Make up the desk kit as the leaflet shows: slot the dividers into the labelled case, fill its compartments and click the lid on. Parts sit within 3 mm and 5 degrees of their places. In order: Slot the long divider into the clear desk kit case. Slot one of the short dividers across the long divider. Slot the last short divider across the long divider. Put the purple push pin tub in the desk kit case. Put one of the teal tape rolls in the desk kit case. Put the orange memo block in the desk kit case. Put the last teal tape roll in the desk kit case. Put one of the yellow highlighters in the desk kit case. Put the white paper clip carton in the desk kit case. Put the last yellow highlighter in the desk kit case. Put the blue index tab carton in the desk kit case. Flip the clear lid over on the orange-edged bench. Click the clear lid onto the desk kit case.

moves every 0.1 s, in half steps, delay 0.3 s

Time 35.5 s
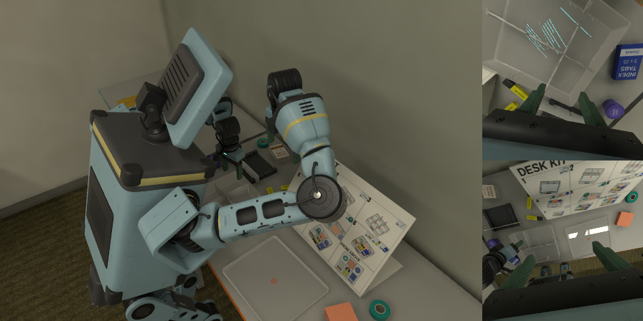C541 R525664446500600501553500415110e539644378 L482729497501600501424500566064e441656560

L499496540500464500500
L499496540500464500500
L499494540500462500500e470492512
L499494540500462500500
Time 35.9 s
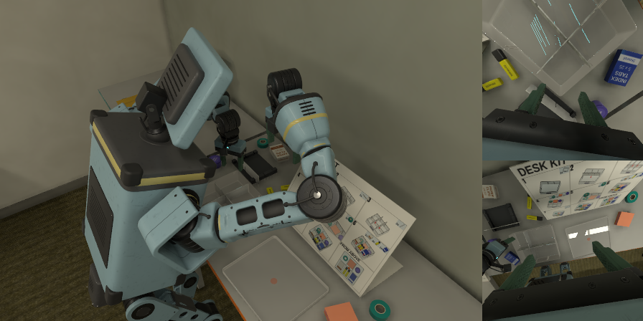C541 R525664446500600501553500415110e539644378 L481728506500600500409500541064e434656564

L501496540500464500500
L499496540500464500500
L499494540500464500500
L499496540500464500500
